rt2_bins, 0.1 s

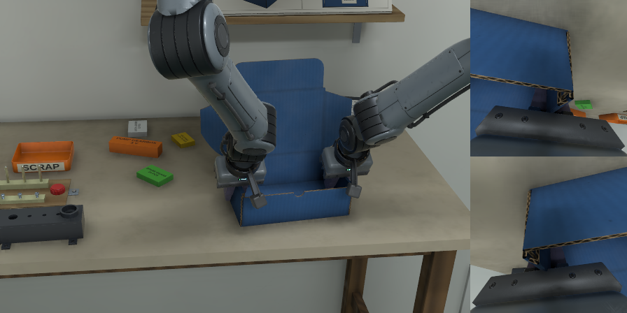R 201 -111 26, 52 1 -85, -1 100 0, 13. L 197 114 30, 54 1 -84, -3 100 0, 14. Base. Camera -969 351 746, 87 -18 -47, -19 -98 2

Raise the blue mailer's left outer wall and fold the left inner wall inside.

0 128 128 126 128 128 128 231 128 128 126 128 128 128 231 128 128 128
